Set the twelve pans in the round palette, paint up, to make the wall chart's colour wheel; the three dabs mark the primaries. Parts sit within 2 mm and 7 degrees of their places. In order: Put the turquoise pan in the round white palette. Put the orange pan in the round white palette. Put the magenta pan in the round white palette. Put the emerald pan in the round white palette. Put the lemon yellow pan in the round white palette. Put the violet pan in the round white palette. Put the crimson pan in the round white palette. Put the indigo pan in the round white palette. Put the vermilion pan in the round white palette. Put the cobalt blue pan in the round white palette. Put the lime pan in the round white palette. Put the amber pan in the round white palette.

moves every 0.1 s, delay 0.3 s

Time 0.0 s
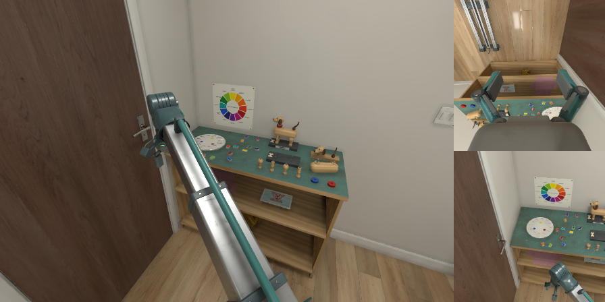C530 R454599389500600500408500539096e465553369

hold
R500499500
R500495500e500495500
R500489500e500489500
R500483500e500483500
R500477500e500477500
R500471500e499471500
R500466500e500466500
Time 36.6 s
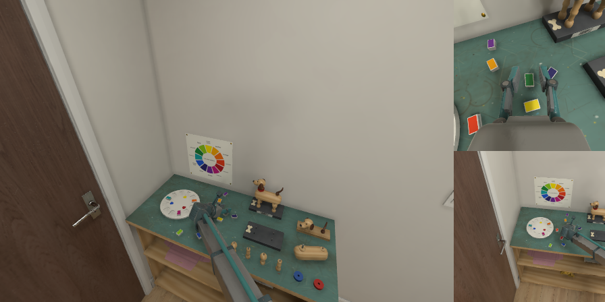C530 R499709447555555562575500433036e477673389

R500509500
hold
R500502500
hold
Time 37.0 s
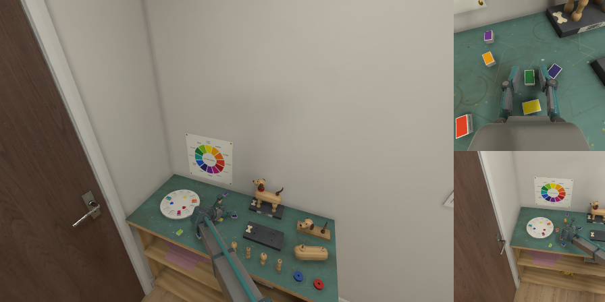C530 R499715447554555564577499436036e478677389

R500500500500500500480
hold
R500500500
hold
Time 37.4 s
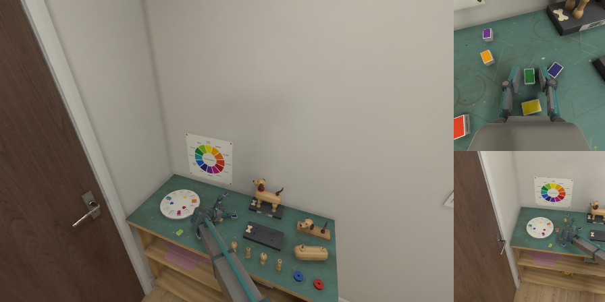C530 R499716447554555564577499436036e478678389

hold
hold
hold
R500500500500500500496
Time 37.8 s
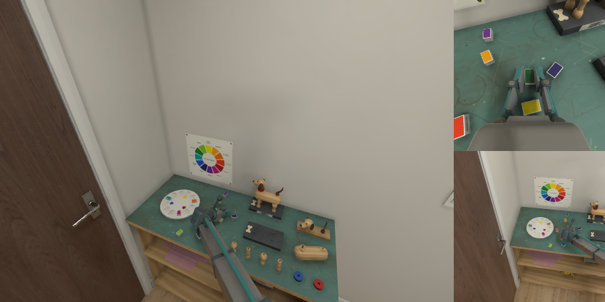C530 R499716447554555564577499436019e478678389

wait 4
R499490500501499501500
R497480501503498501500
R487474505505492502500
R475473509507486502500
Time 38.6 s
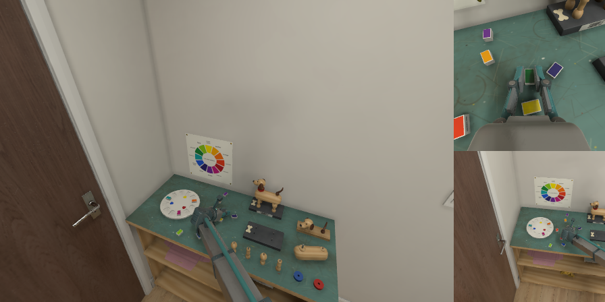C530 R499716447554555564577499436019e478677389

R465478513508480502500
R460483515510478501500
R457488517511477501500
R456491517512477500500
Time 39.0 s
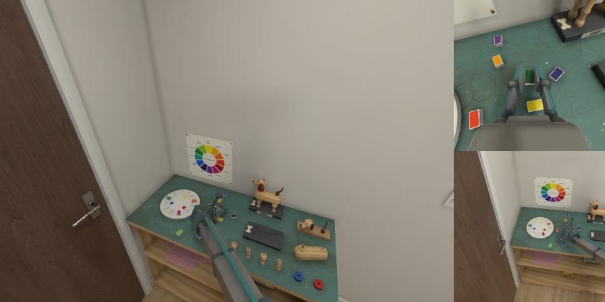C530 R494708449547552571582504443019e477672386

R456493517512476500500
R456494517512476500500
R456495518511476500500
R455496518510476500500
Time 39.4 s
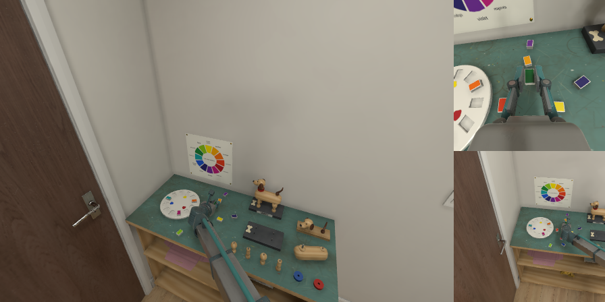C530 R480704455527543586594510466019e475673383

R455497519509476499500
R455498520508475499500
R454499521506475499500
R454499521504475499500
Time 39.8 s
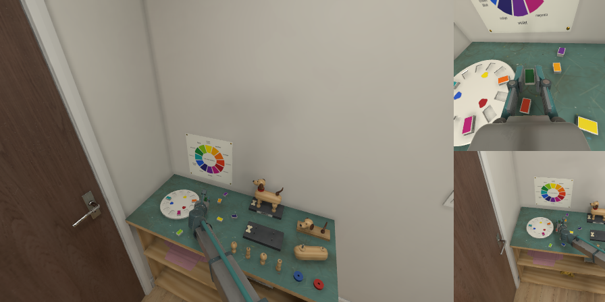C530 R466702460503532595599512493019e475677385

R458500518502477499500
R463500516501480498500
R468501515499482498500
R465501517499481497500
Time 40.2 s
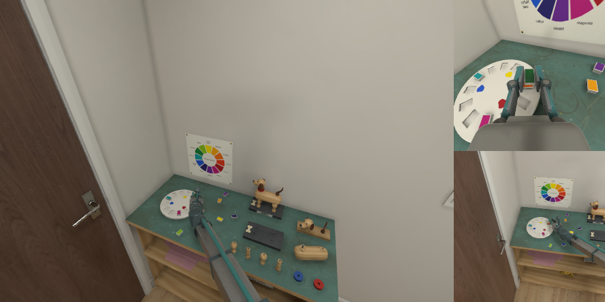C530 R451701467477526594597510521019e474680393

R461502519498479496500
R458502520497480495500
R460503519494482493500
R463504517491486491500
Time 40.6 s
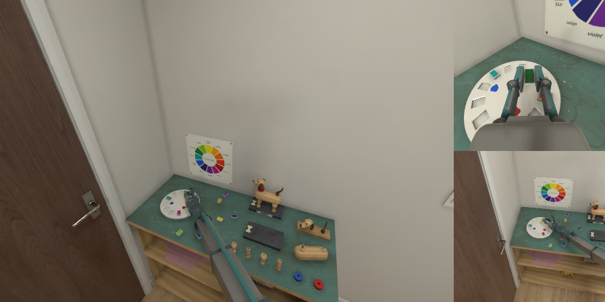C530 R440702472458527587591508541019e473680402

R467506516489490489500
R471508514489494488500
R475509513490498487500
R481513510492500489500
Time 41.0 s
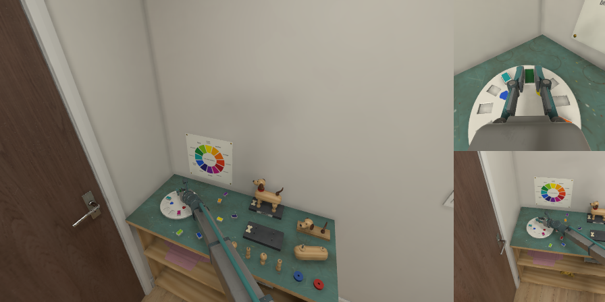C530 R427703478445536575582505558019e467676415

R487515507494501491500
R492513504
R496508502498501497500
hold
